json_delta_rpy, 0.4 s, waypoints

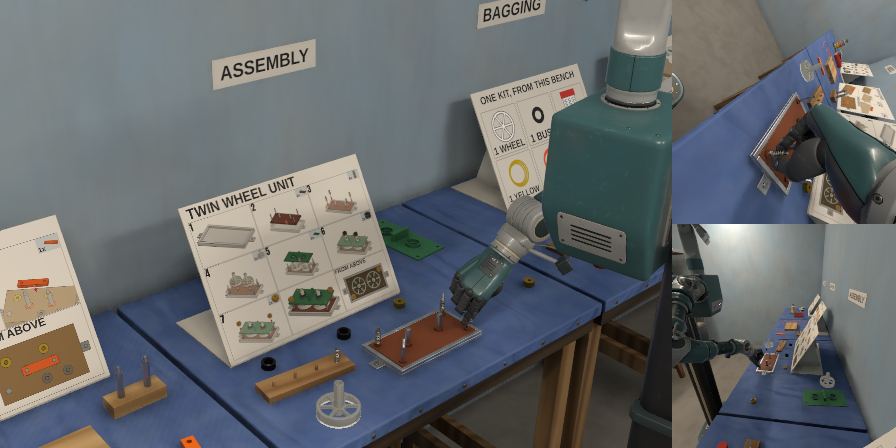R 337 -94 43, 35 2 -94, -1 100 2, 3, tips 14 30 125, 16 53 126, 6 43 69, -10 41 61, -22 40 55. Base. Camera -433 1200 980, 58 -68 -45, -76 -65 1

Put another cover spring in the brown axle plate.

{"arm": {"position": {"x": 0.3, "y": -0.3, "z": 0.7}, "grip": 0.14, "thumb": {"thumb_x": -0.1, "thumb_y": -7.7, "thumb_z": 0.0}, "index": {"index_x": -2.1, "index_y": 15.0, "index_z": -0.6}, "middle": {"middle_x": 0.0, "middle_y": 0.0, "middle_z": 2.0}, "ring": {"ring_x": 0.0, "ring_y": 0.0, "ring_z": 2.0}, "little": {"little_x": 0.0, "little_y": 0.0, "little_z": 1.0}}, "base": {"forward": -0.1, "left": -0.2, "turn_left": 0.0}}
